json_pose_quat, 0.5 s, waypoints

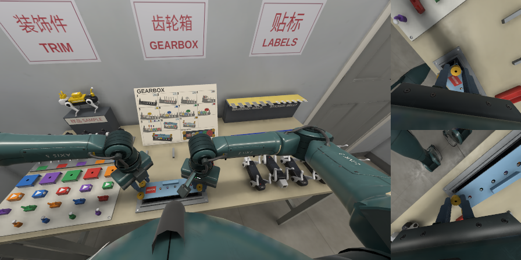R 319 -56 81, 0 0 -100, 45 89 0, 23. L 360 150 81, 0 0 -100, 72 -70 0, 31. Base. Head -8 42. Camera 112 -12 542, 74 -10 -67, -14 -99 0
{"right": {"position": [0.319, -0.056, 0.081], "rotation": [0.000, 0.229, 0.973, 0.001], "gripper": 0.023}, "left": {"position": [0.360, 0.150, 0.081], "rotation": [0.000, 0.921, 0.389, -0.002], "gripper": 0.031}, "base": [0.000, 0.000, 0.000], "head": [-0.139, 0.731]}

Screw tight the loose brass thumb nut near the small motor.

{"right": {"position": [0.319, -0.056, 0.082], "rotation": [0.000, 0.169, 0.986, 0.001], "gripper": 0.038}, "left": {"rotation": [0.000, 0.546, 0.838, -0.002]}, "head": [-0.140, 0.729]}
